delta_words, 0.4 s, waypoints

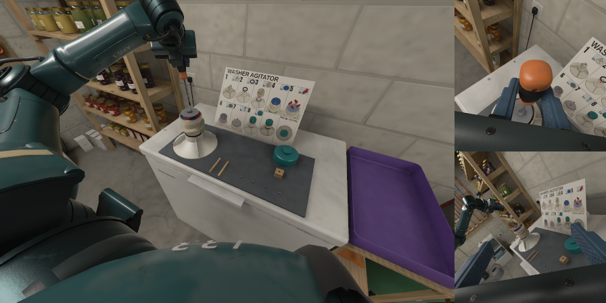R 373 131 140, -52 7 85, 81 36 47, 110. L -151 143 560, -14 62 77, 99 2 16, 33. Camera 1354, 0 70 72, 100 0 0

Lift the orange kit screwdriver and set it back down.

R right 0 L right 1 down 15 tipnear 1 tipleft 2 close 32
